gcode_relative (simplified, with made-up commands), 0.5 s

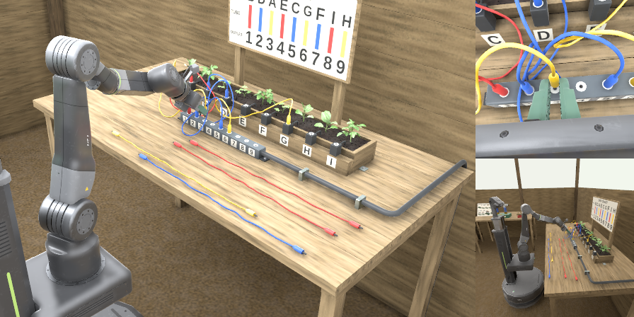R 632 85 80, 70 1 -71, 1 -100 0, 11. Base. Camera -504 -1163 866, 63 59 -50, 70 -71 4

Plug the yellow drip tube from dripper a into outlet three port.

G91 G1 X-0.2 Y1.4 Z-10.3 A0.0 B0.0 C0.0 S0.0
